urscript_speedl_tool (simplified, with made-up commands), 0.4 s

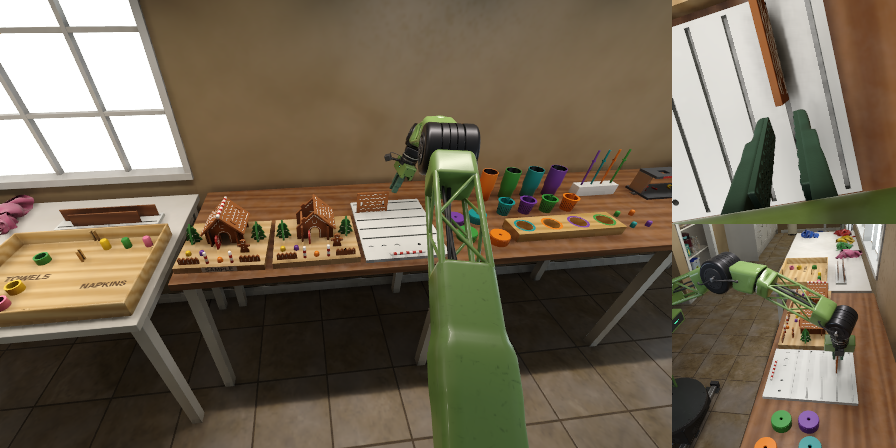R 237 660 1116, -34 94 -4, -11 0 99, 19. Base. Camera 757, 0 60 80, 100 0 0

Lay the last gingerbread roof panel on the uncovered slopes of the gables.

speedl(in_tool([0.004, 0.001, 0.084, 0.00, 0.00, 0.00]), a=5)
rq_move(207)
set_base([0.000, 0.000, 0.000])
